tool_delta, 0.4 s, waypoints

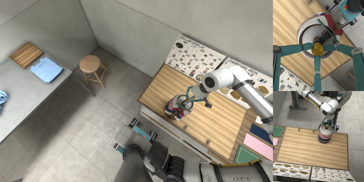R 328 716 214, 0 100 0, -95 0 31, 24, tips 0 -21 199, 12 11 198, -17 6 198. Base. Camera 1038, 0 93 36, 100 0 0

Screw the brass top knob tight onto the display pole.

R501498501500500507485t500507498i497493498m504497498
